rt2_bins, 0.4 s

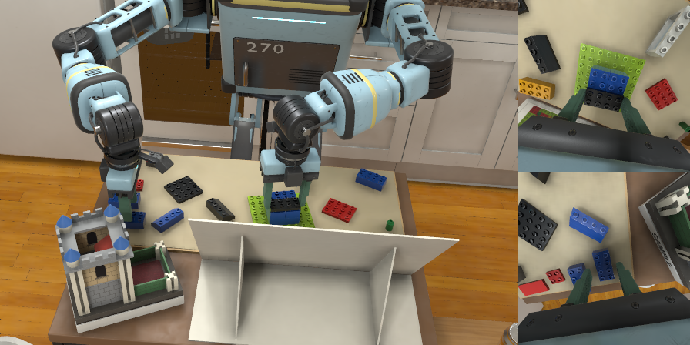R 599 -301 60, 0 0 -100, 100 3 0, 44. L 558 16 70, 1 -2 -100, -23 97 -3, 63. Base. Camera 1503 -31 956, -76 -1 -65, -6 100 5

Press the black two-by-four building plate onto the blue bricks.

0 128 128 128 128 128 128 152 128 128 117 128 128 128 132 128 128 128
